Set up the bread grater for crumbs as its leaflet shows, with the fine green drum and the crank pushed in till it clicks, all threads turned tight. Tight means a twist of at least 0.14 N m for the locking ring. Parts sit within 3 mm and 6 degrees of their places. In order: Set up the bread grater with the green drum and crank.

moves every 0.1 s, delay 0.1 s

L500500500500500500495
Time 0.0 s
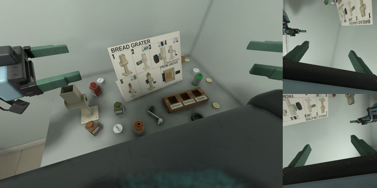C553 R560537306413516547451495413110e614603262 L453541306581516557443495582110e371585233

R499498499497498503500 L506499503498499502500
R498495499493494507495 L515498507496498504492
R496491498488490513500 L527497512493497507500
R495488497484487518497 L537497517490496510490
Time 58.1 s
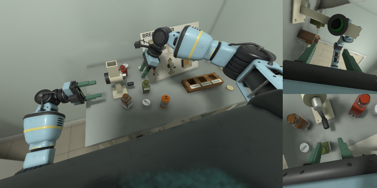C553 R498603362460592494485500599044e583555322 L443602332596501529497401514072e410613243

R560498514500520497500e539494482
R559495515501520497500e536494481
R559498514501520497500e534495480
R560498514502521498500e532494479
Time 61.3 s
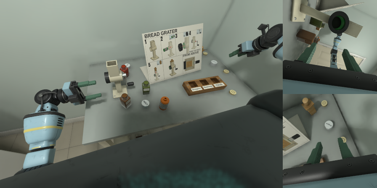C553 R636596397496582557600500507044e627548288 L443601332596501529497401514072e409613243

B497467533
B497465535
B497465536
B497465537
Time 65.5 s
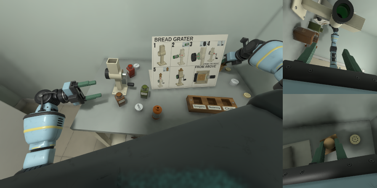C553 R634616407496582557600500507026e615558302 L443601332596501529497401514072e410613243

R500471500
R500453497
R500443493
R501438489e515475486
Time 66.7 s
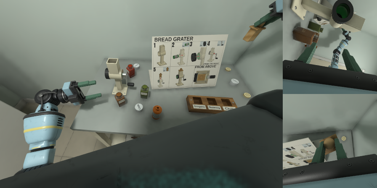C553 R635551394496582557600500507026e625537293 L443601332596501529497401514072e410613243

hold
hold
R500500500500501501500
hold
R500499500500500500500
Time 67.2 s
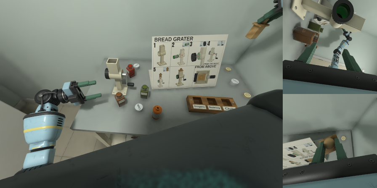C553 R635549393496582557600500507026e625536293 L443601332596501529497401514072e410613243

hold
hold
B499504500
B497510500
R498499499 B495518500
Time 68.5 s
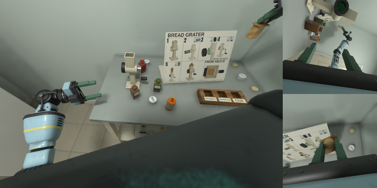C553 R635549393496582557600500507026e625536293 L443601332596501529497401514072e410613243

B496514500
B498507500
hold
hold
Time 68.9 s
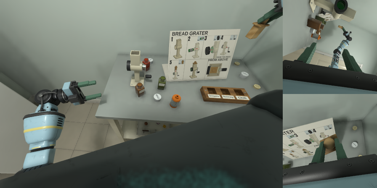C553 R635548393496582557600500507026e625536293 L443601332596501529497401514072e410613243

hold
hold
hold
hold
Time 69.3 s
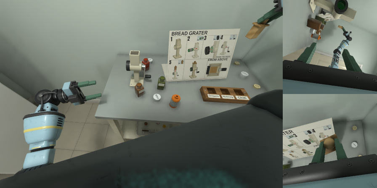C553 R635549394496582557600500507026e624536293 L443601332596501529497401514072e410613242

hold
R498500500
R487497498500501500500
R473495495500502500500
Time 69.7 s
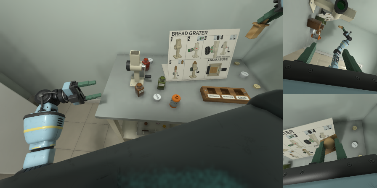C553 R634549393496582557600500507026e624536293 L443601332596501529497401514072e410613243

R457492493500503500500
R445491491499504500500
R439490491499504500500
R437491491500504501500
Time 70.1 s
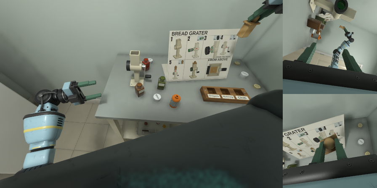C553 R617546390499582557600500502026e626537292 L443601332596501529497401514072e410613243

R437492491500504501500e490494513
R437494491499504500500e486492516
R436496492499504500500e482493520
R436499493500504500500e479494522
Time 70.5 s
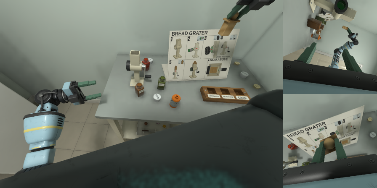C553 R590542386503582557600500495026e622535297 L443601332596501529497401514072e410613243

R436502493500504500500e475495524
R436501493500504501500e471494525
R437505493500504500500e467494526
R437507494500504500500e463495526
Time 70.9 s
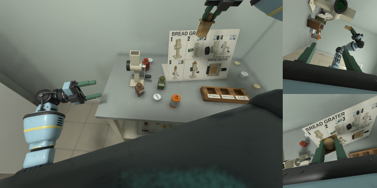C553 R562543382506582556599500489026e610532307 L443601332596501529497401513072e410612243

R437506494501504500500e459495525
R437508494500504500500e456495523
R437511495500504500500e452497521
R437511495501504501500e450497518
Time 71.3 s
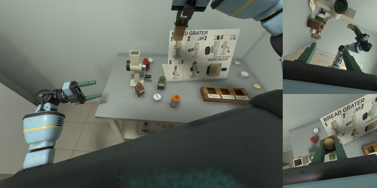C553 R534546379511582556598499482026e593530318 L443601332596501529497401514072e410613243

R438512495501504500500
R439514495500504500500
R440512496501504500500
R444513496501503500500
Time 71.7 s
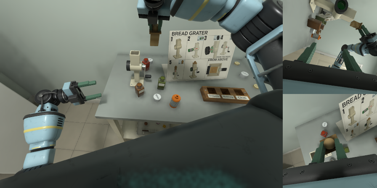C553 R507551376514582555597500475026e569529324 L443601332596501529497401514072e410613243

R456510496501502500500e458499500
R470506497501502500500
R485502499
hold
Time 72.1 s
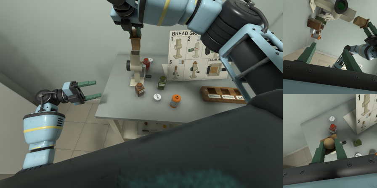C553 R487556375517581555596499471026e550529324 L443601332596501529497401514072e410613242

hold
hold
R501504499
R501508499500499501500
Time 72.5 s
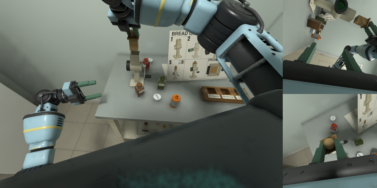C553 R486556375517581555596500471026e548530324 L443601332596501529497401514072e410613242

R501510500
R501510500
R500511500
R499510500
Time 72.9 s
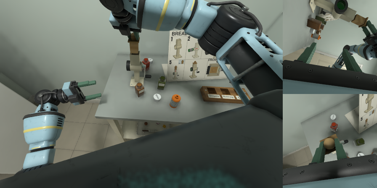C553 R486560374516582556596501472026e550532325 L443601332596501529497401514072e410613242

R499507500
R500507500500500500500
hold
hold
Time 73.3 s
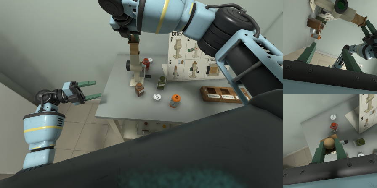C553 R486561375516581557596500472026e550533325 L443601332596501529497401514072e410613243

R500504501
R500501501
hold
R500500500
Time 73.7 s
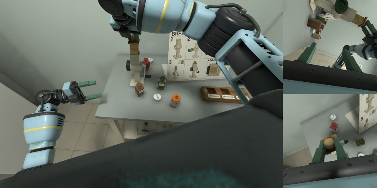C553 R486561374516581556596500472026e550533325 L443601332596501529497401514072e410613242

hold
hold
R500501500
R500502500
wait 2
R500503500
hold
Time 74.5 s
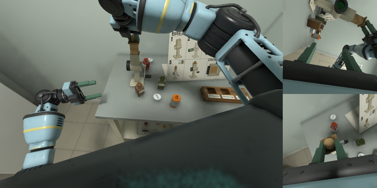C553 R486561374516581557596501472026e550533325 L443601332596501529497401514072e410613243

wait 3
R499502500
hold
R499502501
R500503502
hold
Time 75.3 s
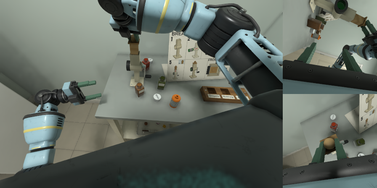C553 R486561374516581556596500472026e550533325 L443601332596501529497401514072e410613243

R501502501
hold
R502502501
R502503501
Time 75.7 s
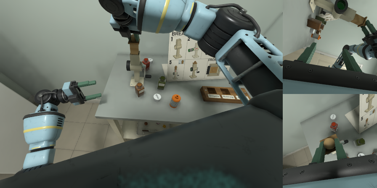C553 R486561374516581556596501472026e550533325 L443601332596501529497401514072e410613243

R502503500
hold
hold
R500501499
R499502500
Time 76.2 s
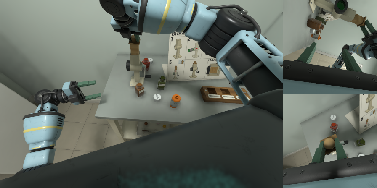C553 R487562375516581557596501472026e551533325 L443601332596501529497401514072e410613242

R499502500500500500500
R500503500
hold
R500501500
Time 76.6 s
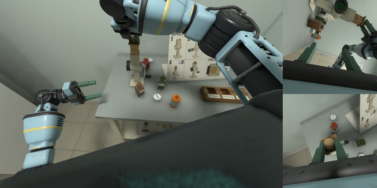C553 R486563375516581557596501472026e551534325 L443601332596501529497401514072e410613242

R500502500501500500500
R500503500
R500503500
R500503500
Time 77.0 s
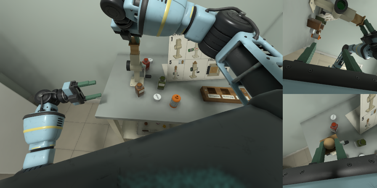C553 R486563375516580558596501472026e551534325 L443601332596501529497401514072e410613242

R500503500
R500503500
R500503500499500500500
R500503500
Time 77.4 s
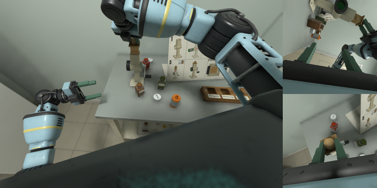C553 R486565375516580558596501472026e551535325 L443601332596501529497401514072e410613242

R500502500
R500503500
R500503500
R500503500
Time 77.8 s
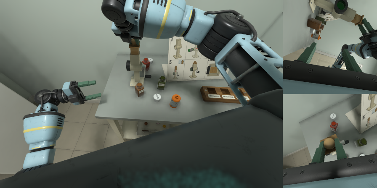C553 R486566375516581557596501472026e551536325 L443601332596501529497401514072e410613242

R500502500
R500503500
R500503499
R500503499
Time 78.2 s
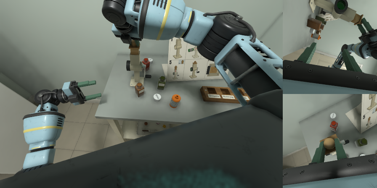C553 R486567375516581557596501472026e551537325 L443601332596501529497401514072e410613242

R500503500
R500503500
R500502499
R500502499
